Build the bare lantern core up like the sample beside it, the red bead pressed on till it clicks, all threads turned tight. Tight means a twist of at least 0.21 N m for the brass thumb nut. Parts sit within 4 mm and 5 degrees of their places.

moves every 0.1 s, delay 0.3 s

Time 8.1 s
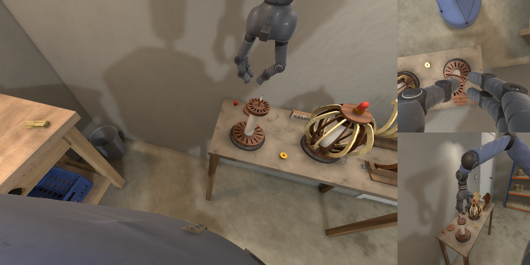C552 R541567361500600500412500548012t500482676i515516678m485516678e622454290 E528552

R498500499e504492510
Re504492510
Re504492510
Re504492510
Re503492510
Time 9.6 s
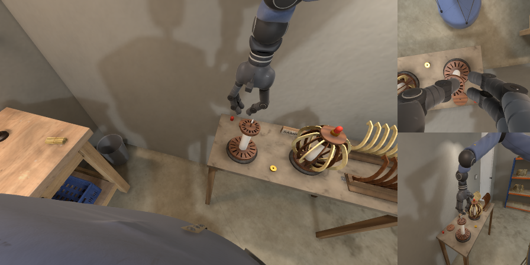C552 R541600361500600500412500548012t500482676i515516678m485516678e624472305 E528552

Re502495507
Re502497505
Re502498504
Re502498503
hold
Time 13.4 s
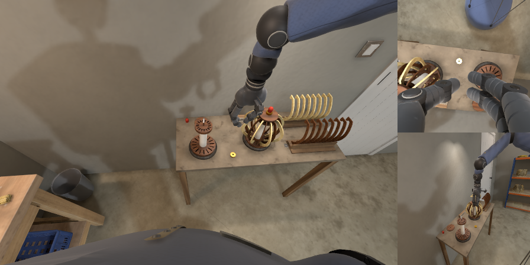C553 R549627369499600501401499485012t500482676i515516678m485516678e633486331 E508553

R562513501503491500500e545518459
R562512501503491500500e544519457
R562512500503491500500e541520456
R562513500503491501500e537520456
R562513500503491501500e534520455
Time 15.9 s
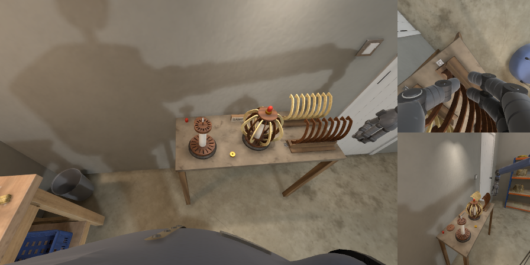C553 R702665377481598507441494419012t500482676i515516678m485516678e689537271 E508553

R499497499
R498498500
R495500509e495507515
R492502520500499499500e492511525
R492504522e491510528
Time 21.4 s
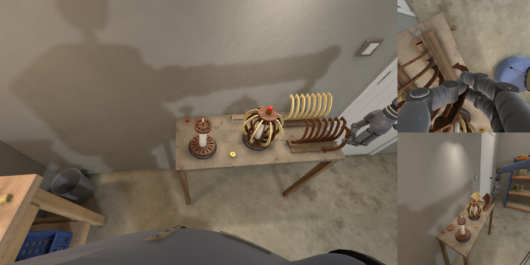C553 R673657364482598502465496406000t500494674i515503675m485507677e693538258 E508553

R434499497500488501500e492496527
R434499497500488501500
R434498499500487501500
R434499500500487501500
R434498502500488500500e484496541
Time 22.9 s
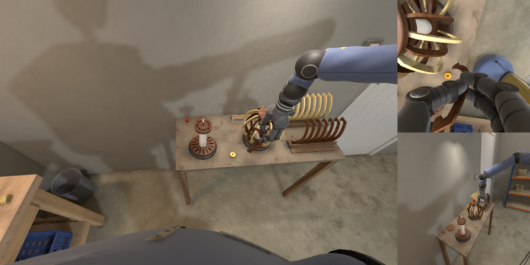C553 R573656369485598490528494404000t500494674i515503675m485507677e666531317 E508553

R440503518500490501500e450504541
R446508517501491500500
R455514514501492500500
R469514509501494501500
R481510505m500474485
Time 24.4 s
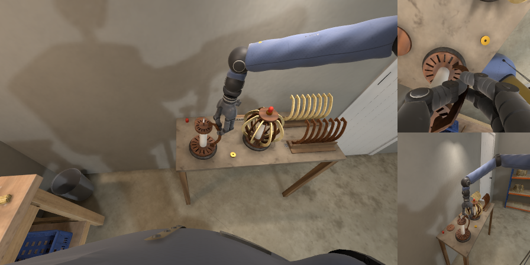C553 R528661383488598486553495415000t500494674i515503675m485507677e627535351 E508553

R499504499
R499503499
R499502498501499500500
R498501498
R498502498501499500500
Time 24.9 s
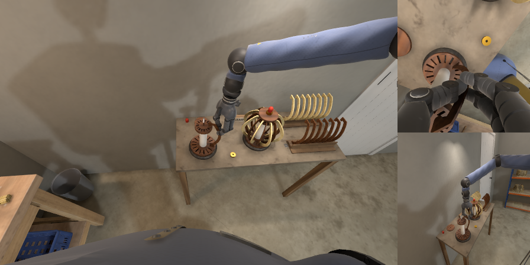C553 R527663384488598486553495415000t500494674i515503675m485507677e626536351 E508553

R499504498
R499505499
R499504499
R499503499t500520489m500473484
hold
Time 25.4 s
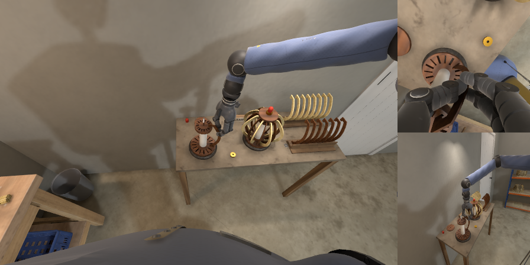C553 R527665384488598487554496416000t500494674i515503675m485507677e626537352 E508553

R499500499
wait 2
Rt500516492i500488494m500480489
Rt500505498i500496498m500493497
Rt500499500i500501500m500501500
Rt500498500i500502500m500502500
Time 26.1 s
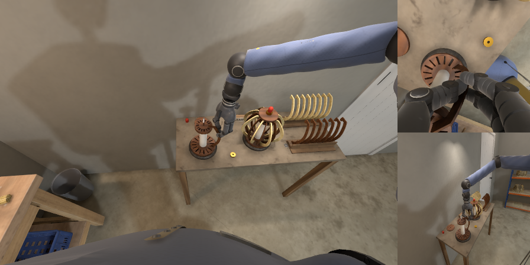C553 R527667384488598487554496416000t500494674i515502675m485507677e626538352 E508553

Rt500497500i500503500m500503500
Rt500497500i500503500
Rt500497500m500502500
hold
hold
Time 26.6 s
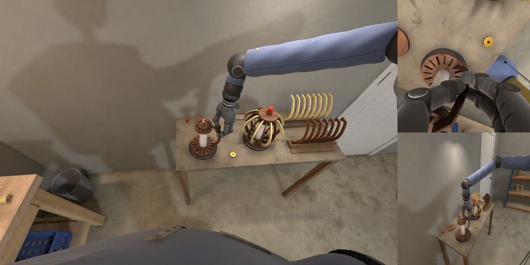C553 R527667384488598487554496416000t500492674i515505675m485511677e626538352 E508553

Rt500499501i500503501
Rt500497501i500505501m500501500
R498499498i500505502
R500498498t500497501i500504501m500502500
R506496496t500498501i500503501
R516492493t500498501
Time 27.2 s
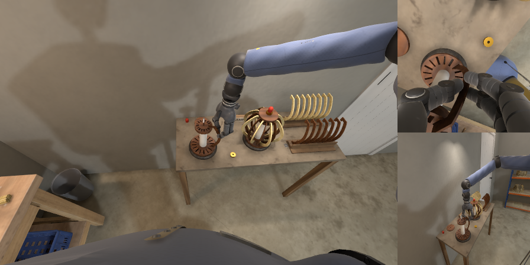C553 R527667384488598487554496416002t500487675i515510676m485513678e626538352 E508553

R529489489500501499500e525490484
R540486486500503499500e536488476
R550485482500506500500e547490466
R556486480500510500500e551493459
R559488479499512500500e551496455
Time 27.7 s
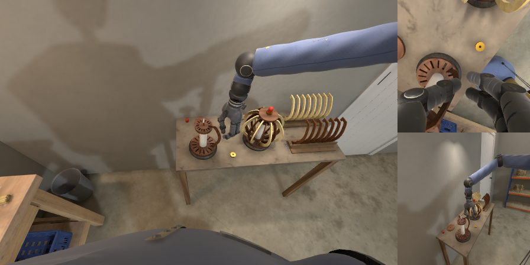C553 R536664380488599488553496415007t500484676i515514677m485514678e633536348 E508553

R559488480499513500500e550498451
R560488483499513500500e547498449
R560491484499513500500e543500448
R561492487500514499500e540500447
R562494489500514499500t500499500i500501500m500501500e536503447
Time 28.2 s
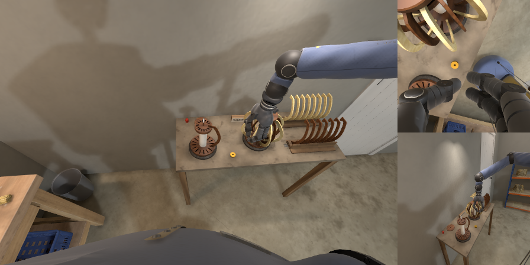C553 R566658371485598490536496407007t500484677i515514678m485514678e658531326 E508553

R563496493499514500500e531504449
R563497497499514500500e527505452
R563499500499514500500e523506456
R562500502500514499500t500499500i500501500e518506462
R563502504500514499500m500501500e514507467
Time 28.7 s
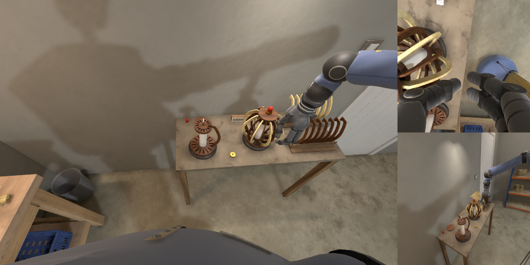C553 R598654366482598494511495401009t500484677i515514678m485515678e678531298 E508553

R562502505500514499500e513507469
R563502505500514499500e511507472
R563502505500514499500t500499500i500501500e509506476
R562502505500514499500e507506480
R562502506500514499500e505506485
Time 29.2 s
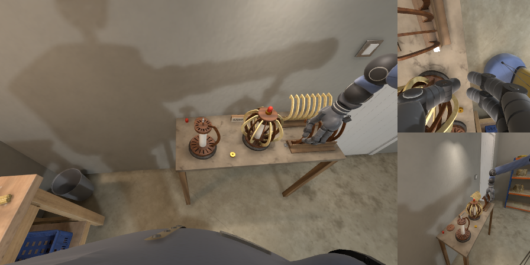C553 R631656368481598498486495401011t500483677i515515678m485516678e687535277 E508553

R562503508501514499500e503505490
R561504508501514499500e502504494
R561505509500514499500
R558506510500513499500
R549508512501511499500
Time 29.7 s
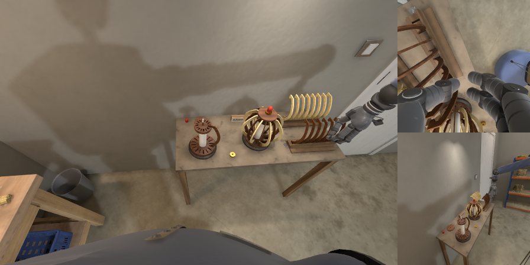C553 R665659372480598502461494408012t500482677i515516678m485516678e691537267 E508553

R538509513501509499500
R523509513501506498500
R510508512
R501504507500501499500
hold
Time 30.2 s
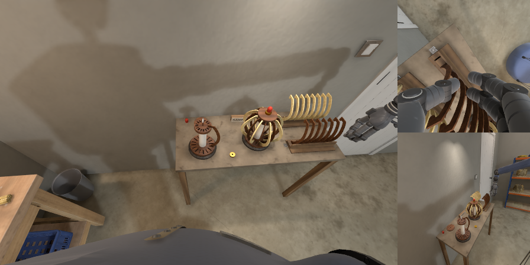C553 R691664378480598506443494418012t500482677i515516678m485516678e690540269 E508553

hold
hold
R498504505
R497509511501500499500
R497509513e493504519
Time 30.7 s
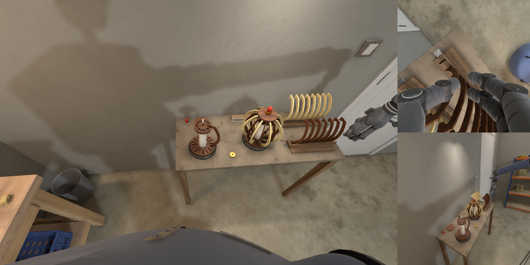C553 R693666380481598506442494419012t500482677i515516678m485516678e689541273 E508553

R498505512e494501518
R499501509
R500500506
R500499503
R500499501
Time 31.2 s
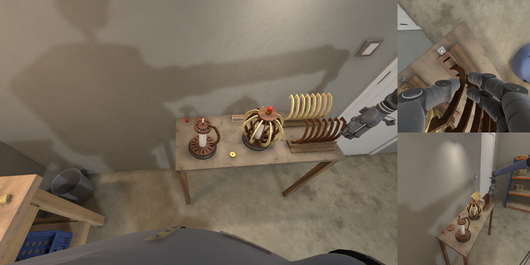C553 R692669386482598507442495419012t500482677i515516678m485516678e687541279 E508553

hold
hold
Rt500504500i500497500m500497500
Rt500505500i500496500m500496500
Rt500505500
Rt500505500i500496500m500496500
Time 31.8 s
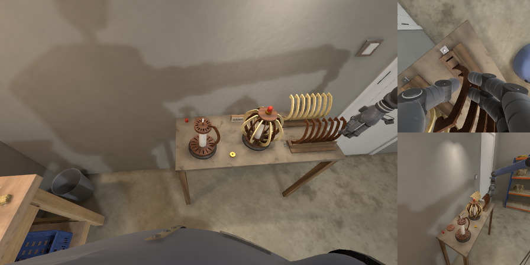C553 R693670387482598507442495419012t500482677i515516678m485516678e686541281 E508553

Rt500505500i500496500m500496500
Rt500505500i500496500m500496500
R499497499t500503500i500496500m500496500
R499495499t500505497i500497498m500496498
R499493499t500516491i500489495m500487494
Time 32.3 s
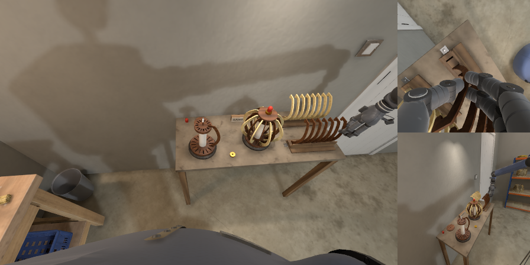C553 R693670387482598507442495419000t500490677i515510678m485511678e686541281 E508553

R499488499t500525484i500482490m500480489
R499484499t500526484i500482490m500478488
R498481499t500524486i500483491m500477488
R498480499
R499481499t500523487
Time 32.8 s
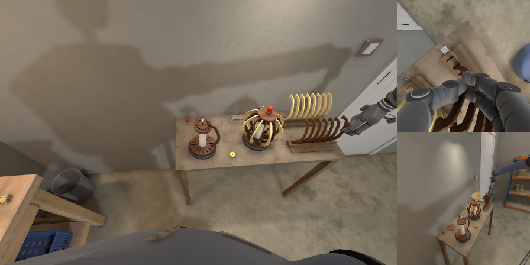C553 R693667387482598507442496419000t500495674i515504675m485509677e686541280 E508553

R499483499
R499488498
R499492499
hold
hold
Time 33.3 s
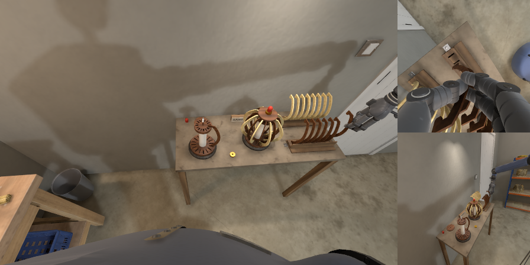C553 R693658387482598507442496419000t500496674i515504675m485509677e687538278 E508553

hold
R499497490500498500500
R500496480500496500500
R499496467500494500500
R494498460500492500500t500522487m500476488e509501471
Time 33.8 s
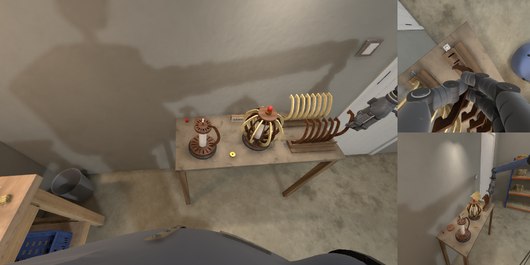C553 R693657387482598507442495418000t500496674i515504675m485509677e687537278 E508553

R486500461500489500500e508500473
R477499469500487500500
R463499478499485501500
R450498485499484501500
R441497492499482500500
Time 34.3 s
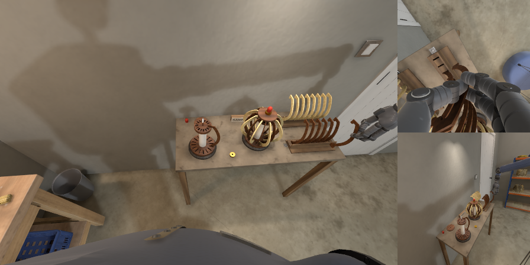C553 R690658371482598505455496411000t500496674i515504675m485509677e691538264 E508553

R436497496499482500500e496495516
R433496498499482501500e493493524
R433495500499481501500m500475487e493492526
R434496500500481501500e490494531
R433497500500481501500e489494533
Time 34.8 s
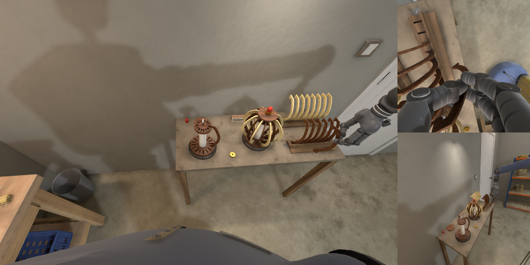C553 R663657365482598499483496401000t500496674i515504675m485509677e692536263 E508553

R433497500500482501500
R434496500500482500500
R434496500500481500500e483494540
R434496501499481501500e479491544
R434497503499481501500
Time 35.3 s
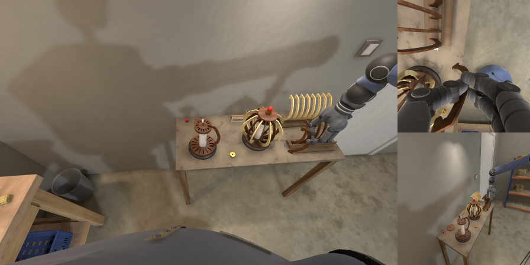C553 R629656365483598493517495402000t500496674i515504675m485508677e687533278 E508553

R433496506500481501500
R434496509500481500500
R435497512500481500500e464495553
R436496517500481501500t500521488m500475486e459493553
R438495520500482501500e454494552
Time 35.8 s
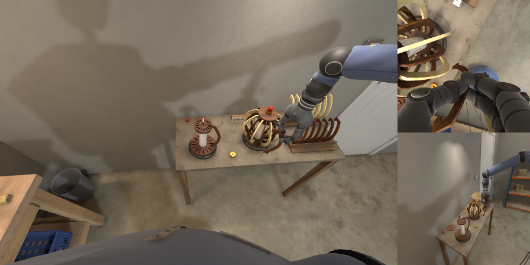C553 R595654367487598487550495413000t500496674i515504675m485508677e675528302 E508553

R439496523500482500500e450495551
R441496527501482500500e447496548
R442497530501482501500e444497545
R443499532501482501500e442498542
R444502533501481500500
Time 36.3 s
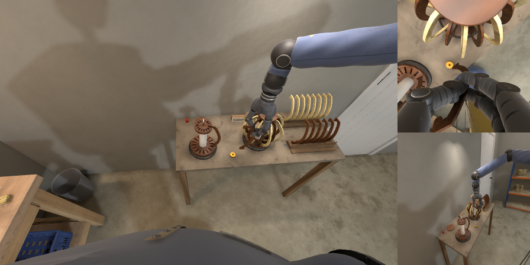C553 R564654377493598483576494435000t500496674i515504675m485508677e652525331 E508553

R445506531501481500500
R450509527501482500500
R458512521501485500500
R470513512501489501500
R481511505501494501500
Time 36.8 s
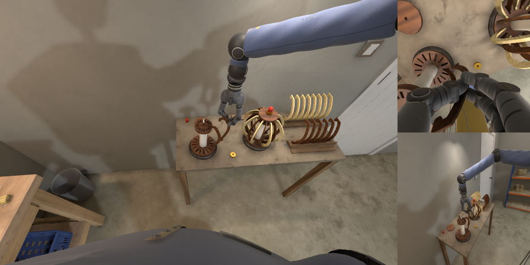C553 R536655394499598481593495464000t500496674i515504675m485508677e621523353 E508553

R491505501501497500500m500474485
hold
hold
hold
R499499500
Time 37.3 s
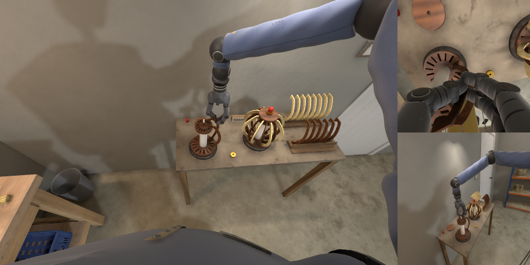C553 R524661399501598482597495478000t500496674i515504675m485508677e604527361 E508553

R499501501
R500503502
R500503502
R499503501
R499504499
R499504498t500520489
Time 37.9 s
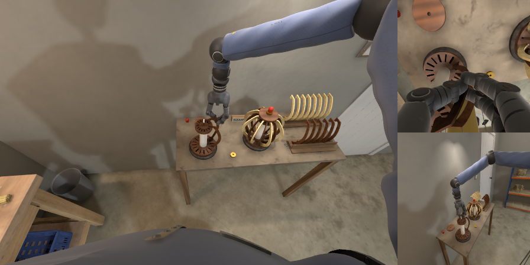C553 R525661400501598482597495478000t500496674i515504675m485508677e604527361 E508553

R499503498
R499502498501500500500
R499502498
R499502498
R499503499
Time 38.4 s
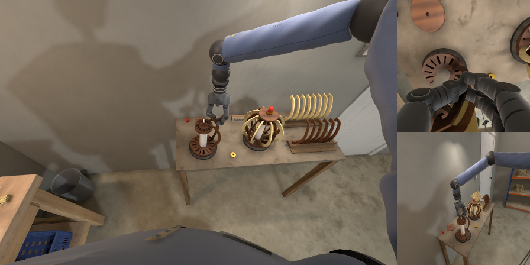C553 R525664400501598482597495478000t500495674i515504675m485508677e604529361 E508553

R499504499
R499503499
R499502499m500473484
R499501500
hold
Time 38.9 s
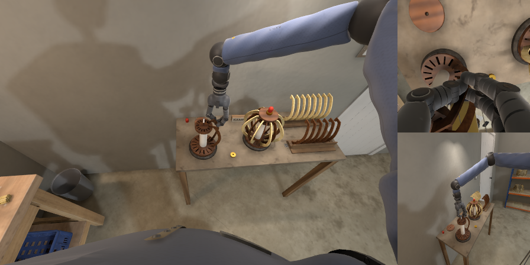C553 R525666400501598483597495478000t500495674i515504675m485508677e604530361 E508553

R498500499
hold
hold
R499500499t500511495i500491496m500484493
Rt500501500i500499500m500498500e500501500
Rt500499500i500501500m500501500
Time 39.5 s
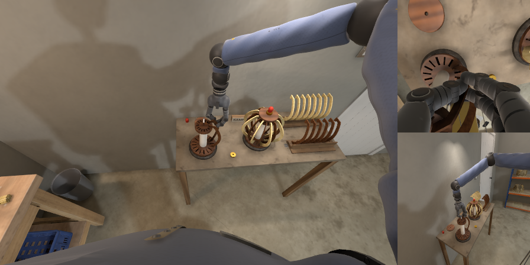C553 R525667400501598483597495478000t500495674i515504675m485508677e604531362 E508553

Rt500497500i500502500m500502500
Rt500497499i500503499m500503499
hold
Rt500498500m500502499
Rt500498500
Rt500499500
